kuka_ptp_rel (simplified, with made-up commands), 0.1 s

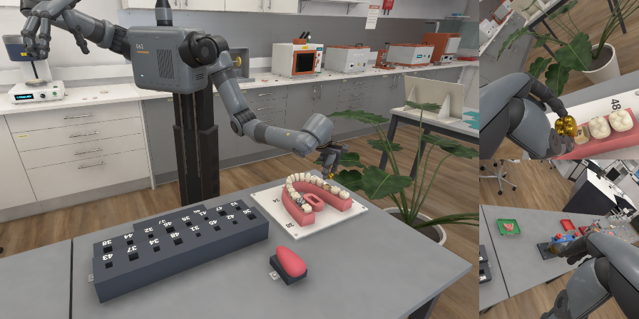R joints 106 40 -63 85 -105 94 -114, 535 68 512, 0 0 -100, 100 0 0, 96, tips 17 -13 122, 29 106 123, 6 107 125, -18 107 121. L joints -2 23 55 83 -24 -111 100, 121 705 112, -4 1 -100, 97 -25 -4, 15, tips 16 -24 124, 25 -65 125, 6 -45 64, -14 -43 56. Torso joints 802. Base. Camera 1012 770 571, -82 -37 -44, -42 91 1

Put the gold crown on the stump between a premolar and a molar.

R: PTP_REL {A1 -0.01, A2 0.05, A3 0.01, A4 0.06, A5 0.01, A6 0.00, A7 0.01}
L: PTP_REL {A1 -0.02, A2 -0.23, A3 -0.03, A4 -0.70, A5 0.05, A6 0.81, A7 0.45}
L: GRIP(0.4)
